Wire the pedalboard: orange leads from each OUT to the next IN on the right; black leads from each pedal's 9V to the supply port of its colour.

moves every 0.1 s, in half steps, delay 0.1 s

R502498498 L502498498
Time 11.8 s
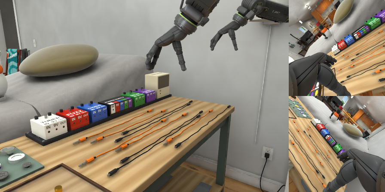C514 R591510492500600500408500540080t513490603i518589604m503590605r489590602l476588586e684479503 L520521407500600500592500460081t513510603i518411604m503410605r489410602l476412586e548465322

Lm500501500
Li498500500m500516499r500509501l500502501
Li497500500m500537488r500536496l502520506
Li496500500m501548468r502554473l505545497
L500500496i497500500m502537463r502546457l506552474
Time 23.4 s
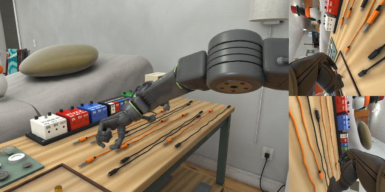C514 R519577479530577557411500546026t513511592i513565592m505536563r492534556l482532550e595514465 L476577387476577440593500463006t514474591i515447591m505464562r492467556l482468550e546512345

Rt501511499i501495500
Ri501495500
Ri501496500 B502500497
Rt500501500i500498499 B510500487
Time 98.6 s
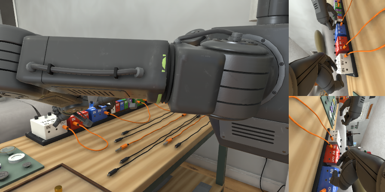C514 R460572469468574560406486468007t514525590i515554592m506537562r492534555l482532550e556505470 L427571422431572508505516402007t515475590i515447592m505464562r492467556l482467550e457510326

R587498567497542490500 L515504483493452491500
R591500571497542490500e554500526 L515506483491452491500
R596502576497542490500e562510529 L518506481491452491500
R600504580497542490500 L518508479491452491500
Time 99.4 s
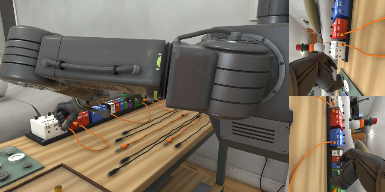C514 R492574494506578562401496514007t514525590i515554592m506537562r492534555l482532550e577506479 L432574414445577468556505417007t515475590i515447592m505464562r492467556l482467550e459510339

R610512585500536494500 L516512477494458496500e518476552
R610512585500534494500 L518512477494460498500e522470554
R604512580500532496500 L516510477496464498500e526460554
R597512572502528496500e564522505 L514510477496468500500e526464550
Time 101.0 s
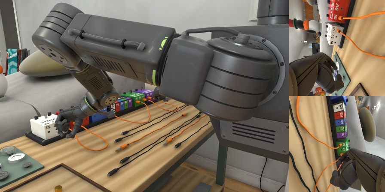C514 R526578519530577556412500547007t514525590i515554592m506537562r492534555l482532550e602512483 L438578408465577446584501446007t515475590i515447592m505464562r492467556l482467550e467499356

B496461500
B495452500
B494444500
B494439500
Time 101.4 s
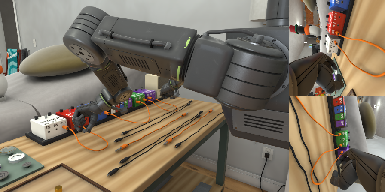C514 R538578532530577556412500547007t514525590i515554592m506537562r492534555l482532550e613512494 L450578420465577446584501446007t515475590i515447592m505464562r492467556l482467550e477499367

B494436500
B493436500
B493438500
B494442500
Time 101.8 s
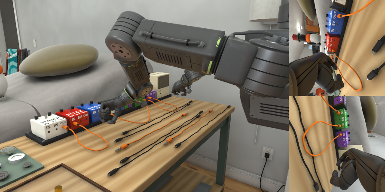C514 R554578550530577556412500547007t514525590i515554592m506537562r492534555l482532550e630512513 L466578438465576446584501446007t515475590i515447592m505464562r492467556l482467550e495499386

B495448500
B496456500
B496466500
B497477500
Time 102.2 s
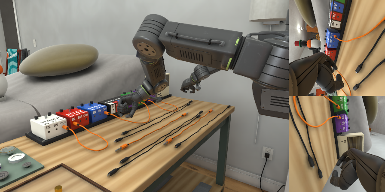C514 R569578566530577556412500547007t514525590i515554592m506537562r492534555l482532550e645512529 L481578454465576446584501446007t515475590i515447592m505464562r492467556l482467550e510499402

B499489500
hold
hold
hold
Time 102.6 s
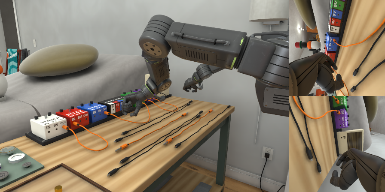C514 R573578570530577556412500547007t514525590i515554592m506537562r492534555l482532550e649512534 L485578459465576446584501446007t515475590i515447592m505464562r492467556l482467550e514499407

hold
hold
hold
hold
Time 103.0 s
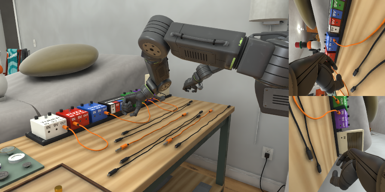C514 R573578570530577556412500547007t514525590i515554592m506537562r492534555l482532550e649512534 L485578458465576446584501446007t515475590i515447592m505464562r492467556l482467550e514499407

hold
R498518500500504500500 L500520496500504500500e503506508
R498538502500510500500 L500540496500508500500e503518514
R496556504502514500500 L500558496500512500500e501526512
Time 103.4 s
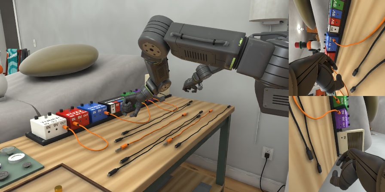C514 R573580570531577556412500548007t514525590i515554592m506537562r492534555l482532550e649512534 L485579458464577447583501445007t515475590i515447592m505464562r492467556l482467550e514500407

R494560504502516500500 L498566496500512498500
R494560502502514500500 L500564494500512498500
R498556500502512500500 L500558496500512498500
R500546498502508500500 L502546496
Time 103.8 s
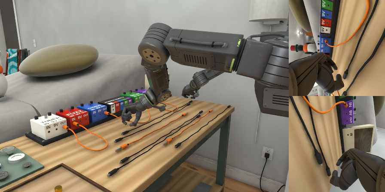C514 R572590571535577553417500555007t514525590i515554592m506537562r492534555l482532550e643516534 L485590458461577449580500440007t515475590i515447592m505464562r492467556l482467550e514504409

R500534496 L502536496
R500522496500502500500 L500524496
R500512498 L500516498
R500506498 L500508498
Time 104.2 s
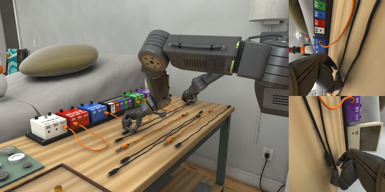C514 R572595571537577553418500558007t514525590i515554592m506537562r492534555l482532550e639520534 L485595458460577450578499437007t515475590i515447592m505464562r492467556l482467550e514509409

hold
hold
Rt500503500i500497500 Lt500498500i500503500
Rt500505500i500495500 Lt500496500i501505500
hold
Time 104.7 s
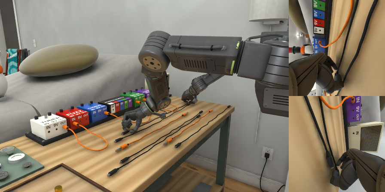C514 R572596571537577553418500558007t514526590i515554592m506537562r492534555l482532550e639521534 L485596458460577450578500437007t514474590i515447592m505464562r492467556l482467550e514510409

Ri500495500 Li501505500
Rt500502500i500495500 Lt500498500i500505500
Ri501495500 L502502496500500500500t500498500i500505500
Rt500502500i501495500 Lt500497500i500505500
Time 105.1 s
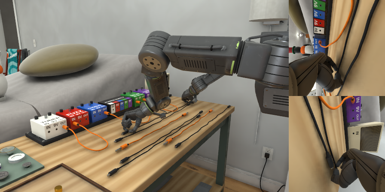C514 R572596571537577553418500558001t514530590i515550592m506537562r492534555l482532550e639521534 L485596458460577450578500437001t515471590i515451592m505464562r492467556l482467550e514510409

Rt500503500i501495499 Lt500497500i501505500
Rt500499500i500499500 Lt500501500i500501500
Rt501503498i501496498m500500499r500500499l500501499 Lt501498498i501503498m500500499r500500498l500500499
Rt501504497i501495497m500500497r500500497l501500498 L500502496t501495497i501505497m500500497l500500498
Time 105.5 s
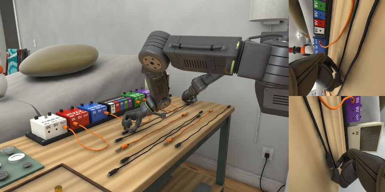C514 R572596571537577553418499558000t514531591i516546592m506537562r492534555l482532550e639520534 L485596458460577450578500437000t514469591i516454592m505464562r492467556l482467550e514510410

R502496498 L500496496r500500497
R504486496m500500497l501500498 L502486496m500500497l501500498
R506460494m500500497r500500498l500500498 L506460494m500500497r500500498l501500498
R513430491t500503499i500497499r500500498l500500498e524464504 L511432491t500497499i500504499r500500498
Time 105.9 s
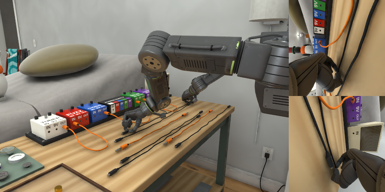C514 R572596571537577553418500558000t515531590i516546592m506537559r492534553l483533548e639520534 L485596458460577450578500437000t515469590i516454592m505464559r492467553l482467548e514509409

R519400483m500500498l500501499 L519402483i500503499m500500498l500500498
R528384478r500501499 L526384478r500499499l500499499e506406470
R530372476 L530374476r500499499e522384478
R530370478 L528370476e534378479
